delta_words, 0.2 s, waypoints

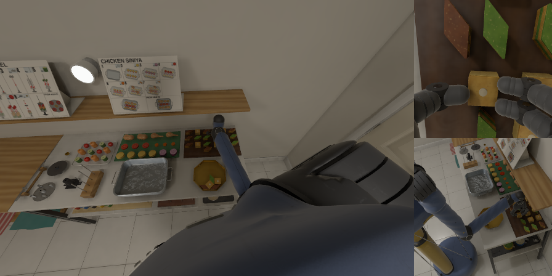R 77 909 656, 0 100 0, -5 0 100, 31, tips 0 -28 158, 15 26 160, -15 26 160. Base. Head -29 52. Camera 949, 0 79 62, 100 0 0

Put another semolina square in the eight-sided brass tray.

R left 1 up 7 near 29 tipaway 0 close 16t500504498i500496499m500495498 B500500500 E501500
